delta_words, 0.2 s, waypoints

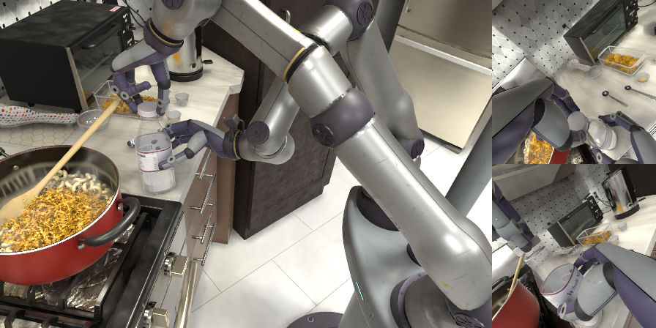R -158 490 625, -88 35 -33, -35 -1 94, 62, tips 17 8 137, 26 88 138, 5 87 137, -15 85 134. L -172 372 619, 4 100 -3, 94 -5 -34, 33, tips 17 -25 137, 25 -75 137, 6 -74 137, -11 -27 71. Camera 579, 4 64 77, 100 -6 0

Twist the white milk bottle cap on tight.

R right 0 close 15t500511499i501495499m500497499r499499500 L down 8 away 1 tipright 1 close 14t501475493i499509498m500510497r500500500
